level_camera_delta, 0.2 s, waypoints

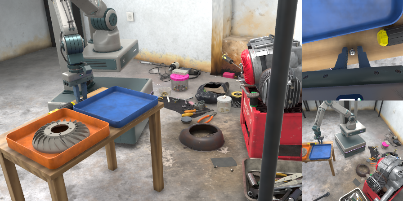R -312 515 1182, -1 100 1, -70 0 -71, 21. Base. Camera 952, -2 42 91, 100 6 0

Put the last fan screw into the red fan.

R500508500 B500500500
